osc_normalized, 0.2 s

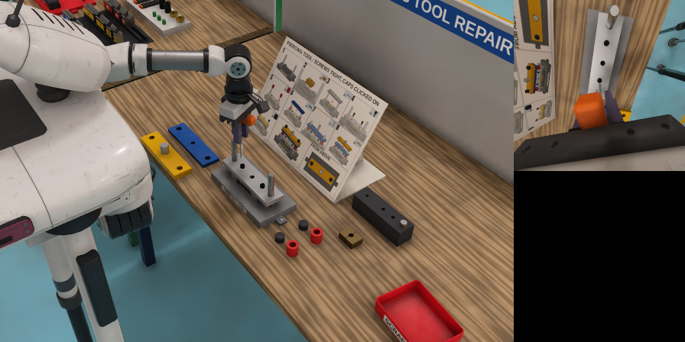R 640 177 170, 1 0 -100, -92 -39 -1, 21. Base. Camera -26 -871 1140, 42 62 -66, 82 -57 -1

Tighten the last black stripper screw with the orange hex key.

[0.000, 0.000, 0.000, 0.000, 0.000, 0.000, 1.00, 0.000, 0.000, 0.000]
